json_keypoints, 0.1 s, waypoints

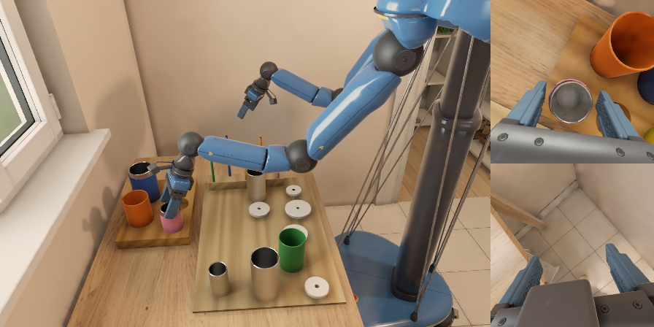R 660 -215 884, 49 0 -87, -12 -99 -6, 94. L 665 458 870, 35 30 -89, 65 -76 0, 72. Base. Camera 95 1162 1587, 33 -77 -55, -93 -36 -5
{"right": {"points": [601.0, -214.9, 988.9, 666.3, -158.7, 887.8, 652.8, -271.7, 880.6]}, "left": {"points": [623.2, 422.7, 976.7, 694.8, 423.0, 869.9, 635.0, 493.6, 870.1]}, "base": [0.0, 0.0, 0.000]}

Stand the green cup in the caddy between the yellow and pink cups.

{"right": {"points": [601.4, -214.9, 989.3, 666.6, -158.7, 888.1, 653.2, -271.7, 880.9]}, "left": {"points": [624.3, 422.4, 997.0, 695.1, 423.3, 889.7, 634.7, 493.3, 890.3]}, "base": [-0.3, -0.2, 0.000]}
